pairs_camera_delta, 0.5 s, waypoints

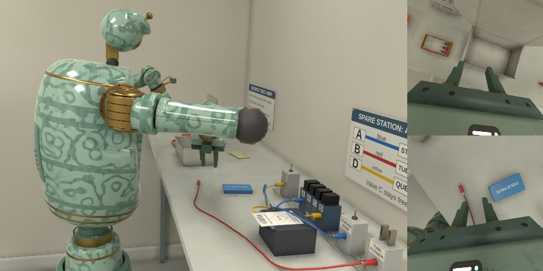R 21 97 1330, 4 81 59, 98 7 -17, 33. L -139 -94 1732, 46 80 37, 32 24 -92, 50. Base. Camera 506, 3 -97 -23

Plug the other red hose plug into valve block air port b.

R: position x=-38 y=+49 z=+57 rotation rx=+1.0 ry=-9.7 rz=-2.1 | L: position x=+0 y=+0 z=+0 rotation rx=+0.0 ry=+0.0 rz=+0.0 | base forward=+0 left=+0 turn_left=+0.0
